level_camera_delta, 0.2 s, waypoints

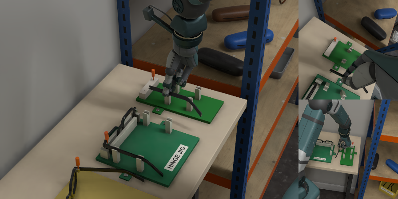R 22 695 916, -44 81 -40, 47 58 66, 0, tips 15 41 124, 17 55 125, 6 44 65. Camera 775, -2 62 79, 100 3 0

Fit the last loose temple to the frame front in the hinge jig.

R482504470498499499500t501508497i501492497m500500498
